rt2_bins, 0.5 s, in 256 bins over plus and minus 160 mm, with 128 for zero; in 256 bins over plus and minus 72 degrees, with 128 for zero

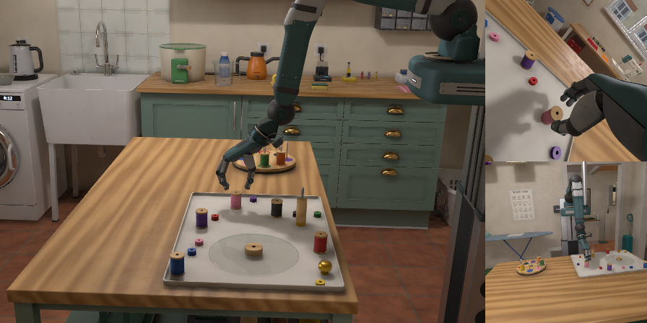R 594 68 934, 1 0 -100, 99 10 1, 42, tips 15 19 124, 24 76 126, 6 76 126. Base. Camera 399 1516 1469, 12 -94 -31, -99 -13 2

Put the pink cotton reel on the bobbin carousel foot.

0 128 128 111 128 128 128 142 128 128 128 128 128 128 128 128 128 128 128 128
